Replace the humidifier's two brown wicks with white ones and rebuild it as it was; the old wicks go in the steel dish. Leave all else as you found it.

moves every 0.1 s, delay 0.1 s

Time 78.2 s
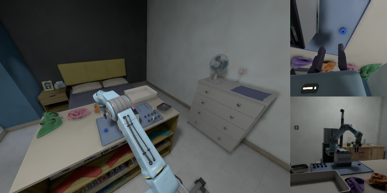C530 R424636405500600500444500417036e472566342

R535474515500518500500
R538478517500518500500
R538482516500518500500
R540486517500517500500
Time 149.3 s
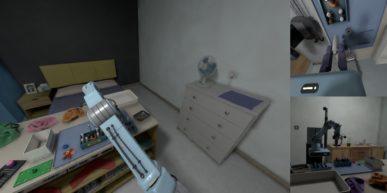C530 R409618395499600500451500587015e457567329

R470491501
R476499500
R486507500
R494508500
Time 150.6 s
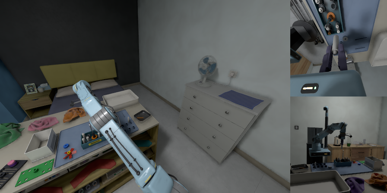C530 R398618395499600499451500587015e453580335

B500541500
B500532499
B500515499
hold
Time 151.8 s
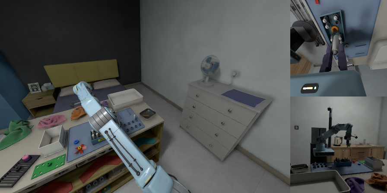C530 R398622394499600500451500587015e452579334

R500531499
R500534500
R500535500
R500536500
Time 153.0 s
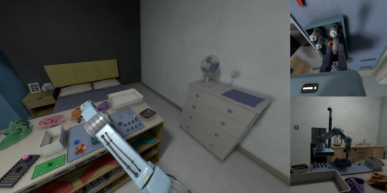C530 R398656394499600500451500587015e447586332

R500505501
R500504501
R500503500
hold
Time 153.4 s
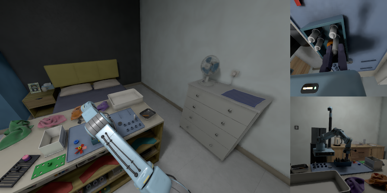C530 R398658394499600500451500587015e447586332

hold
R500504500
R500507500
R500511500
R500513499
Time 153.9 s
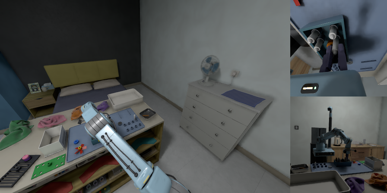C530 R398659394499600500451500587015e447587333

R500512499
R500510499
R500508500
R500507500
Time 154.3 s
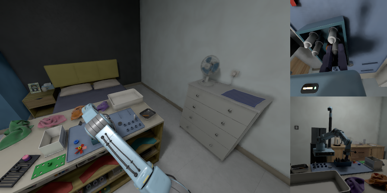C530 R398663394499600500451500587015e446589333

hold
hold
R500504499500500500511
hold
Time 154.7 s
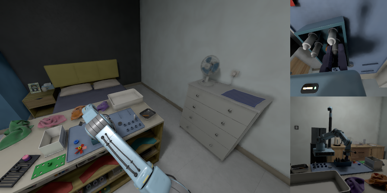C530 R398664394499600500451500587017e446589333

hold
hold
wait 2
R499497502
R498493504
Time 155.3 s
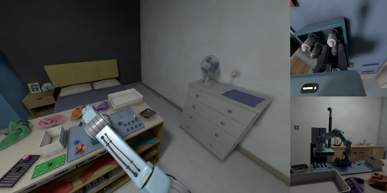C530 R398664394499600500451500587026e446589333

R499484504
R500476501
R500466500
R500460500
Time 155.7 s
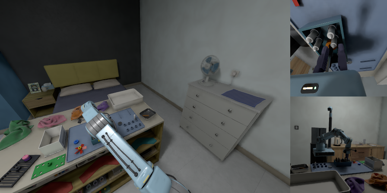C530 R398654395499600500451500587026e448586333

R500457501
R502457500
R507460500500502500500
R514464501500505500500
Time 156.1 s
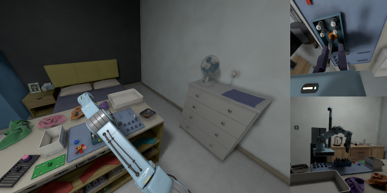C530 R399635395499600500452499588026e451579332

R528475502500508500500
R540487503500511499500
R547498503500512499500
R546510503500512499500
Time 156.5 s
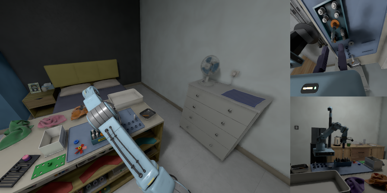C530 R414629397499600500465500594026e458566328

R539524503500513500500
R530535502500513500500
R518539501500509499500
R509537500500505499500
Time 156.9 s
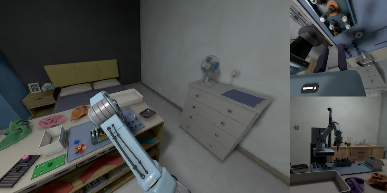C530 R428642397500600500482500598026e460563327

R503529500500503500500
R501519500
R500508500500500500500
hold
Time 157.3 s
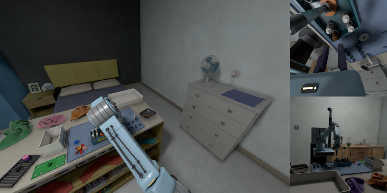C530 R429651397500600500484500599026e458567329

hold
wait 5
R500504501
R500508501
R500516501
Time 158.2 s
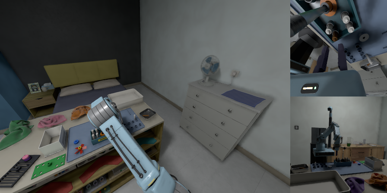C530 R429652398500600500484500599026e457567329

R500521500
R500522500
R500519500
R500513497
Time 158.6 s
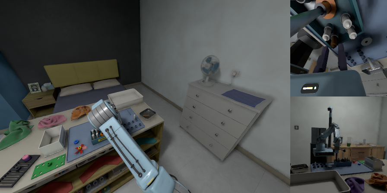C530 R429660398500600500484500599026e456572331

R501508496
R501503497
R500501499
hold
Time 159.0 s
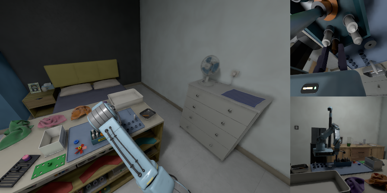C530 R429664397500600500484500599026e455572331

R500499500500500500484
hold
R500500500
hold
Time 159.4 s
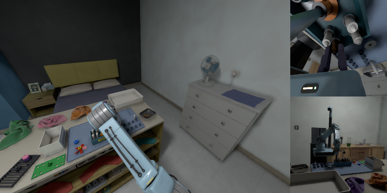C530 R429663397500600500484500599015e455572331

hold
hold
R500500500500500500494
hold
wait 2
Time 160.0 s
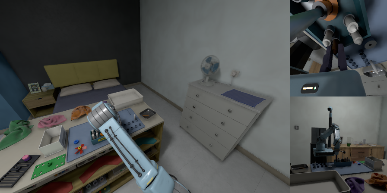C530 R429663396500600500484500599015e455572331

R500500500500500500504
hold
hold
R500497500
R500493500
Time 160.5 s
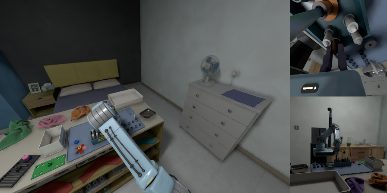C530 R429663396500600500484500599015e455572331

R500489500
R500486500
R500486500
R500484500
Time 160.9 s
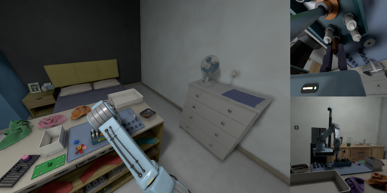C530 R429660396500600500484500599015e456570330

R500483500
R500481500
R500479500
R501478501
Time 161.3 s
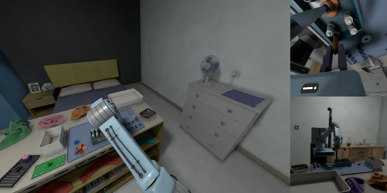C530 R429652397500600500484500599015e458566328

R506477506500501500500
R514477514500502500500
R524481524500505500500
R532485531500508500500
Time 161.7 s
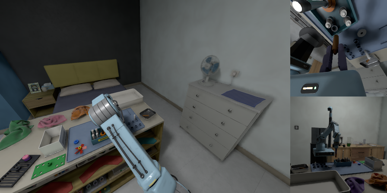C530 R433642401500600500486500599015e462563330

R535489535499509500500
R536492536500510500500
R537496536500510500500
R536498536500510500500
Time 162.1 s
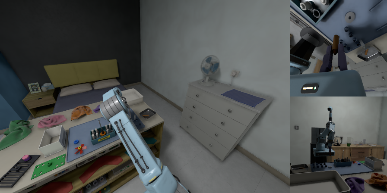C530 R448638416500600500501500600015e469566341

R537501537500511500500
R535505534500510500500
R530511529501507500500
R524517523501505500500
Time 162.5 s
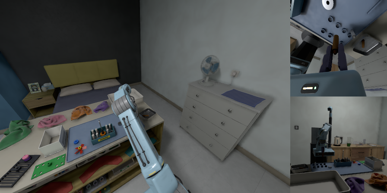C530 R464639431500600500515500599015e477574353

R513517513
R505513505
R501506501
hold
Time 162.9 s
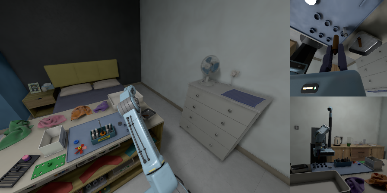C530 R469645436500600500518500598015e479578356

hold
hold
B500499500
B500493500
B500482500
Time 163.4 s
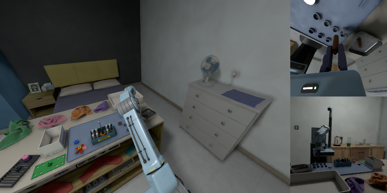C530 R469645436500600500518500598015e479578356

B500468500
B500456501
B501448501
B501442501
